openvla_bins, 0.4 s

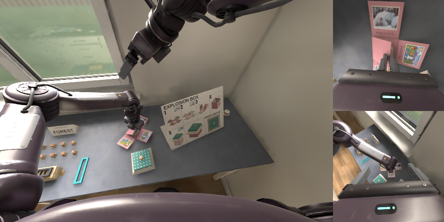R -93 -142 337, -62 25 74, 41 -70 58, 110. L -207 120 740, -15 58 80, 90 42 -14, 8. Base. Head 0 50. Camera 697, 0 -64 -77

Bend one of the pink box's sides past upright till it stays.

128 128 128 128 128 128 255 97 100 116 121 139 119 50 128 128 128 128 128
